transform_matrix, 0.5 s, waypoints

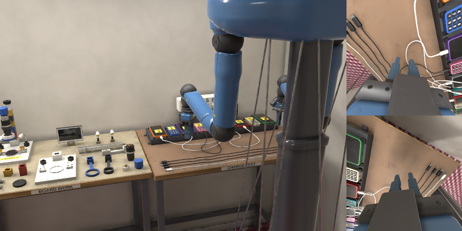R 399 -229 907, -1 0 -100, -82 -57 0, 23. L 401 275 907, 0 0 -100, 81 -59 0, 26. Base. Camera -1187 739 1608, 91 -22 -34, -25 -97 -3
right matrix: 0.572 -0.820 -0.005 0.399 -0.820 -0.572 0.004 -0.229 -0.006 0.002 -1.000 0.907; gripper: 0.023
left matrix: 0.591 0.807 0.000 0.401 0.807 -0.591 -0.003 0.275 -0.002 0.002 -1.000 0.907; gripper: 0.026
base: 0.000 0.000 0.000

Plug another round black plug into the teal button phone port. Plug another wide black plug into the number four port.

right matrix: 0.011 -1.000 0.003 0.327 -1.000 -0.011 -0.001 -0.263 0.001 -0.003 -1.000 0.901; gripper: 0.021
left matrix: 0.032 0.999 -0.001 0.323 0.999 -0.032 0.002 0.408 0.002 -0.001 -1.000 0.902
